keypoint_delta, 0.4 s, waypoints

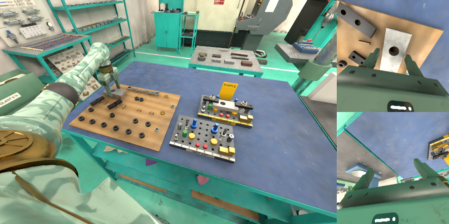R 497 265 130, 26 87 41, -84 -1 54, 110. L -316 420 596, 1 100 -1, 30 0 96, 70. Base. Camera 1324, 0 71 70, 100 0 0

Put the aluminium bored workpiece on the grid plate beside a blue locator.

R500500500500500499500501499 L501506500499499501498499501 B500500500
